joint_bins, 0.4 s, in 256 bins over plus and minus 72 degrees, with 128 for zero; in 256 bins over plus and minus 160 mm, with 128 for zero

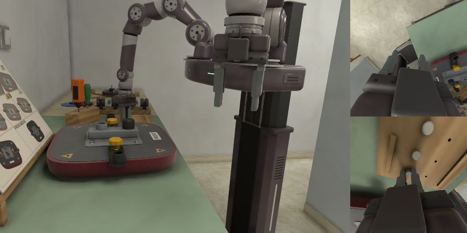R joints 42 47 44 81 0 8 30, 320 -422 832, 0 0 -100, -95 -31 0, 17. L joints 42 15 16 119 0 29 3, 298 403 1073, 0 1 -100, 70 -71 0, 58. Torso joints 822. Base. Camera 606 806 1156, -40 -89 -23, -92 40 4

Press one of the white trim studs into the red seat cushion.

127 122 129 133 128 128 129 0 128 128 128 128 128 128 128 157 128 128 128 128
